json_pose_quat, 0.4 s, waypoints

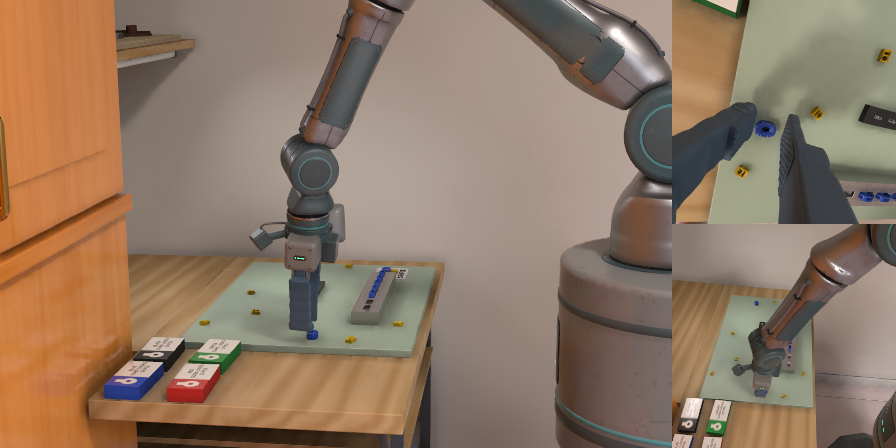R 559 53 46, 14 -17 -98, 28 -94 21, 29. Base. Camera -234 1508 536, 44 -87 -21, -89 -45 -1
{"arm": {"position": [0.559, 0.053, 0.046], "rotation": [0.097, 0.982, 0.150, 0.054], "gripper": 0.029}, "base": [0.000, 0.000, 0.000]}

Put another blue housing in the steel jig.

{"arm": {"position": [0.559, 0.055, 0.040], "rotation": [0.096, 0.985, 0.140, -0.002]}}
